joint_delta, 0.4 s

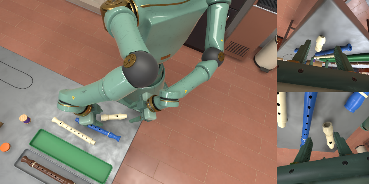R joints 121 8 124 122 62 82 -33, 311 -432 68, 14 34 -93, -93 37 0, 52. L joints 69 -21 -80 61 99 -73 -20, 354 -298 60, -25 -59 -77, 92 -39 0, 56. Torso joints 280. Camera 585 -464 852, -35 28 -89, 46 88 9

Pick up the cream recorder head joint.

R487501515517530492481500 L498500501499500502496500
